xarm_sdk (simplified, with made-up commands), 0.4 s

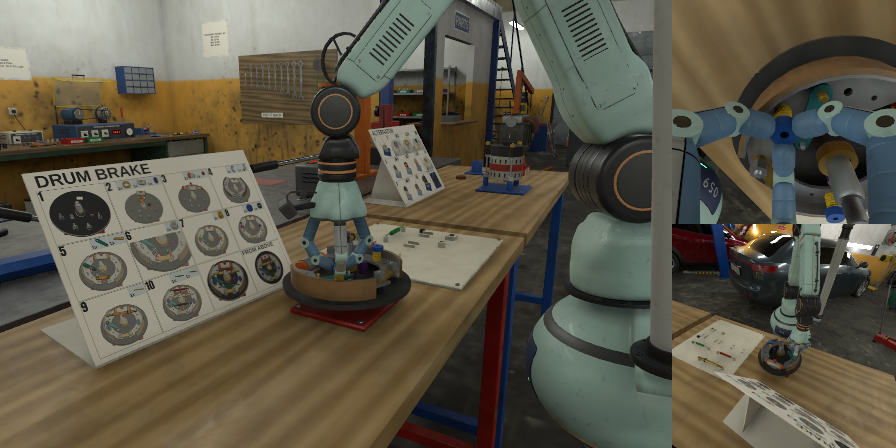R 358 164 90, 0 0 -100, 57 -82 0, 16, tips 0 -16 132, 14 8 132, -14 8 132. Base. Camera -9 787 355, 49 -83 -25, -86 -51 -1
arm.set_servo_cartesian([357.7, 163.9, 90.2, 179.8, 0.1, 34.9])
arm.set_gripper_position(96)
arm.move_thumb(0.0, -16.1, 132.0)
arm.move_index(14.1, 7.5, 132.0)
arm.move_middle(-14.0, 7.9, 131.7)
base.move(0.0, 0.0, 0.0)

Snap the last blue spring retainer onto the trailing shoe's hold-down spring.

arm.set_servo_cartesian([357.4, 162.9, 84.2, 179.8, 0.1, 34.9])
arm.set_gripper_position(8)
arm.move_thumb(0.0, -10.8, 129.0)
arm.move_index(3.2, 2.3, 124.3)
arm.move_middle(-3.4, 2.2, 124.9)
base.move(0.1, 0.0, 0.0)
